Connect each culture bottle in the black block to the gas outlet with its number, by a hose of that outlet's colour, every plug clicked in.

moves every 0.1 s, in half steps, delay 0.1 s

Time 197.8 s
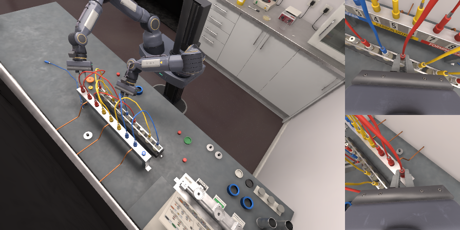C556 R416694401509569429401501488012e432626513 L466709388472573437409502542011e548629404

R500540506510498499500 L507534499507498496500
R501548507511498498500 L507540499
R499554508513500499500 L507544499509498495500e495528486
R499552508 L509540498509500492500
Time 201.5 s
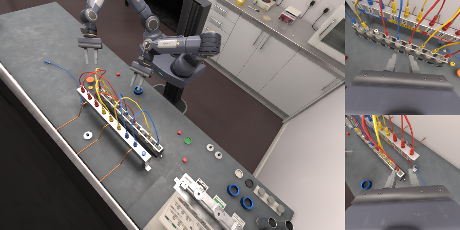C556 R425681433509570429401500488032e441609541 L484690407472572437409502542032e564612416

R566494584 L525482526
R556494570 L520484523
R541496549 L515490517
R526496530 L509492511
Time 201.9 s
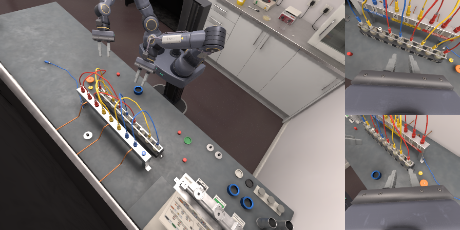C556 R438680450509570429401500488032e454601555 L489687412472572437409502542032e568608421

R513498515
L504498502
hold
hold
B500499500
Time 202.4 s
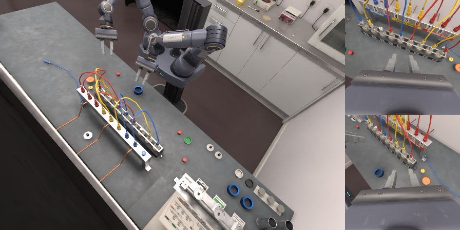C556 R440680452509570429401501488032e459600558 L490686413472572437409502542032e569606422

B500495500
B500486500
B500475500
B500465500
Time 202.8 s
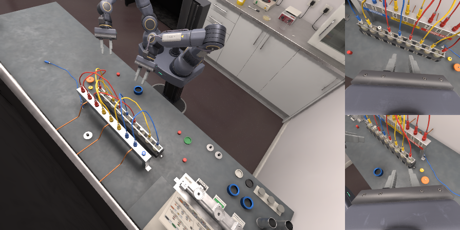C556 R438680454509570429401501488032e457600560 L487686415472573437409501542032e567606424

B500455500
B500447500
B500442499
B500437499
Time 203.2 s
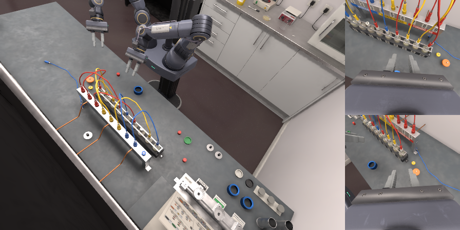C556 R423680469509570429401501488032e443600572 L472686429472572437409502542032e554606436

B500434500
B500431500
B500432500
B499433499
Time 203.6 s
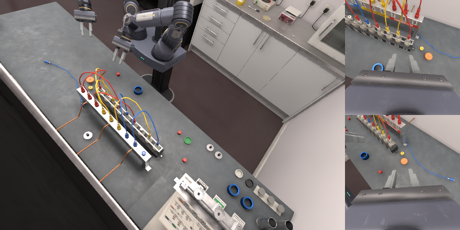C556 R402680488509570429401501488032e423600591 L451686449472572437409502542032e533606455

B499435500
B500442500
B500447500
B500455499
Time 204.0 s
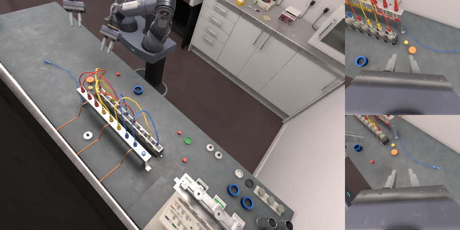C556 R380680509509570429401501488032e399600614 L430686469472572437409502542032e509606478

B500464500
B500473500
B500484500
hold
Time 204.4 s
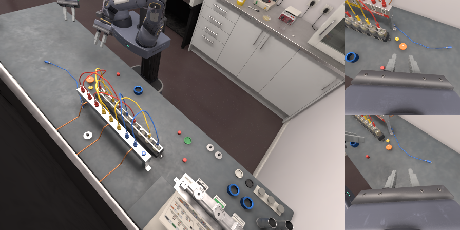C556 R371680517509570429401501488032e390600622 L421686478472572437409502542032e500606486

hold
hold
hold
hold
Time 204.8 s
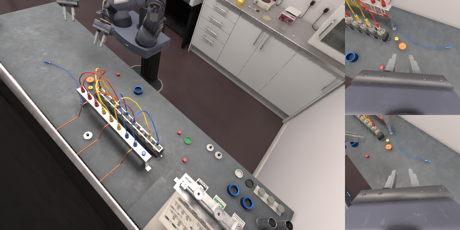C556 R372680517509570429401501488032e390600622 L421686477472572437410502543032e500606486

hold
hold
hold
R499502498503498503500 L504500499502504496500
R495506494507494508500 L507500496502508490500
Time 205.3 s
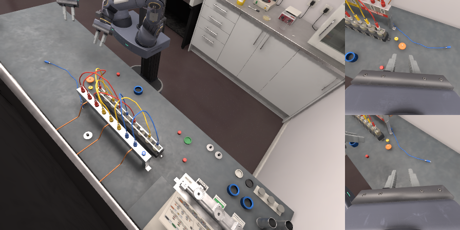C556 R371680517509570430401500488032e390600622 L421686478472573438410503543032e501606486

R490512485513490512500 L512502492503516482500
R484518482519486515500 L515506490502524475500
R479524476523484520500 L519506486502530466500
R475526474525482523500 L522506486504532465500
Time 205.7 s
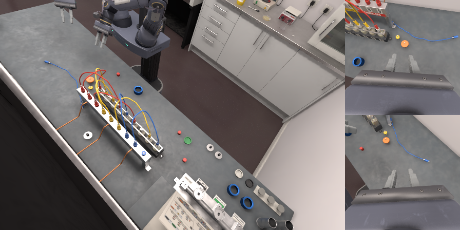C556 R368683514508578438402493479032e386601617 L423687476475578442418515555032e503606487

R473526473528480526500 L525506483505534461500
R473524473528480526500 L525506483505534461500
R473524473527480524500 L525506483505534461500e505512485
R471524473527482524500 L525506483504534462500e503514482
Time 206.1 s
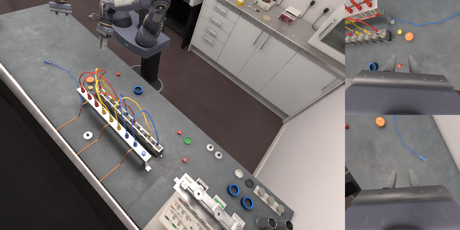C556 R363689507501590456409482463032e380603605 L428689472485585450440532573032e507607486

R471524473528482523500 L525506483504534462500e497514481
R473522473527480524500 L525504483504534462500e494514481
R473522473527480524500 L525504483503536460500
R472522474527480524500 L525504483504534462500
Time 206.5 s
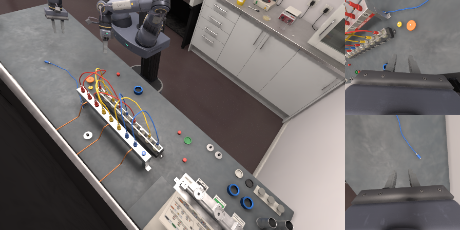C556 R356694501489596474419476446032e377608589 L433690468498589455472543586032e507609483

R471522473527480524500 L525504483504534462500
R471522473527480524500 L525502480503534460500
R471520473527480524500 L525502480503534460500
R471520473525482523500 L524502482504534462500
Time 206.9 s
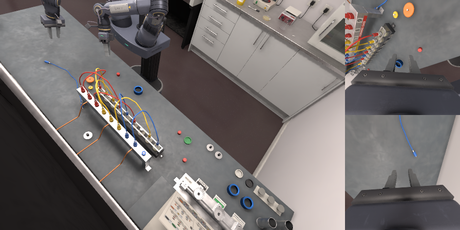C556 R350699495475596491433476430032e377613574 L438691463513589456507543590032e504612480

R471520473525482523500 L525502480504534462500
R471520473527480524500 L525502480504534462500e484520482
R471518473527480524500 L524500482504532462500
R471518470527480524500 L523502480505534461500
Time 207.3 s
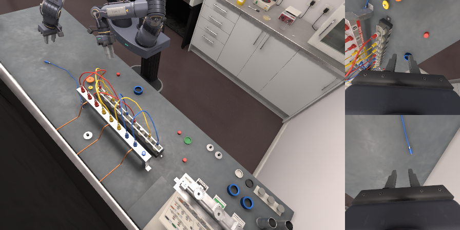C556 R342704488457590507450483415032e380624556 L444692458528584454544531584032e501616476

R469516471527480524500 L523500480504534462500
R469518471527480524500 L523500480504534462500
R471520473523480523500 L523500480502532463500
R473524473523482523500 L521500481502530466500
